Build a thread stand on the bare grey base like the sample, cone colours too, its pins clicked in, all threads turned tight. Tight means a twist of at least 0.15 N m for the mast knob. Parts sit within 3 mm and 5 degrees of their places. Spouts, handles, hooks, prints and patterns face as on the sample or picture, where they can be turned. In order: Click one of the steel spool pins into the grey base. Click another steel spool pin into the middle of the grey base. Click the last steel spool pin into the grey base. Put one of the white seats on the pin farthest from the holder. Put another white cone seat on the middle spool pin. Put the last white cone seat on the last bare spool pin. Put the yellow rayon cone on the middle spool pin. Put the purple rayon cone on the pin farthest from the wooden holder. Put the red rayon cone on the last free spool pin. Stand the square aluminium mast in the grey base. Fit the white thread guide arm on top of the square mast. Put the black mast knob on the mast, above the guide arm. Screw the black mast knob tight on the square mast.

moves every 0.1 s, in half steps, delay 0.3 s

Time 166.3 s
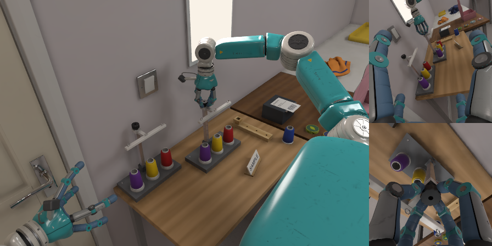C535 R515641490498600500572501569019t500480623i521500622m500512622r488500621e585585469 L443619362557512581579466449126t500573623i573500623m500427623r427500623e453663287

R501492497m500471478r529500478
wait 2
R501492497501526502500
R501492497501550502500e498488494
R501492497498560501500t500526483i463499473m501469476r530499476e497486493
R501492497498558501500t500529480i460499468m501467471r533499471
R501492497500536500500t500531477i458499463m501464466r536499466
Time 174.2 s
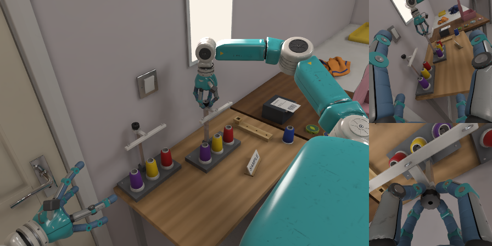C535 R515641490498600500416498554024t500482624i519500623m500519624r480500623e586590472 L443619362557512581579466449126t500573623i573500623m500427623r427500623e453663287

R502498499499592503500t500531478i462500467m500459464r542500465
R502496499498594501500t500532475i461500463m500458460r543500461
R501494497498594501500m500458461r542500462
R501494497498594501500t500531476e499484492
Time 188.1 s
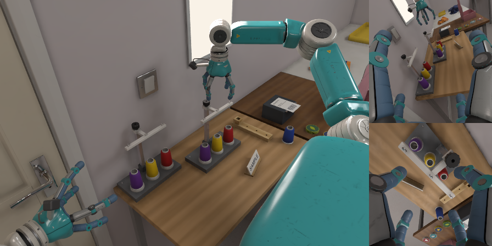C535 R527623478498600501568501573089t500449623i551500623m500551624r449500623e597576467 L443619362557512581579466449126t500573623i573500623m500427623r427500623e453663287

hold
R502498499
hold
hold
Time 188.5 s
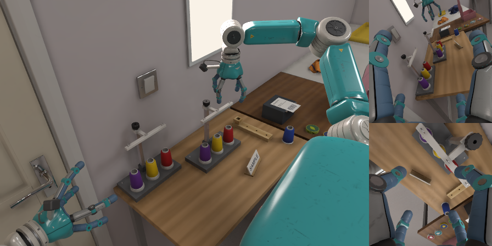C535 R534622471498600500568501573089t500449623i551500623m500551623r448500623e607575466 L443619362557512581579466449126t500573623i573500623m500427623r427500623e453663287

hold
hold
hold
hold
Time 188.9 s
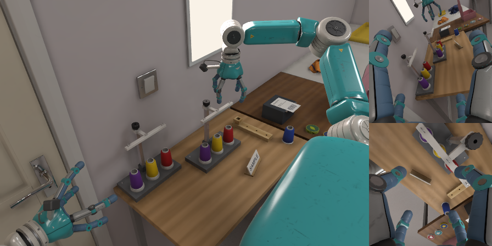C535 R534622472498600500568501573089t500449623i551500623m500551623r448500623e607575466 L443619362557512581579466449126t500573623i573500623m500427623r427500623e453663287

hold
hold
hold
hold
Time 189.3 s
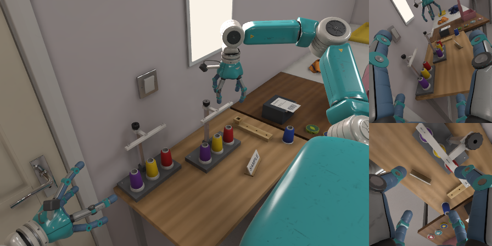C535 R534622472498600500568501573089t500449623i551500623m500551623r448500623e607575466 L443619362557512581579466449126t500573623i573500623m500427623r427500623e453663287

hold
hold
hold
hold
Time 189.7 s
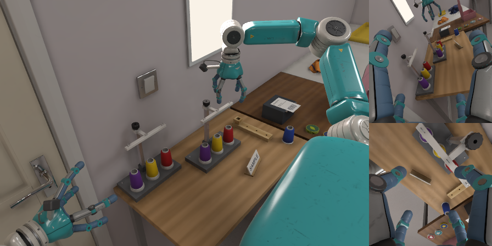C535 R534622472498600500568501573089t500449623i551500623m500551623r448500623e607575466 L443619362557512581579466449126t500573623i573500623m500427623r427500623e453663287

done
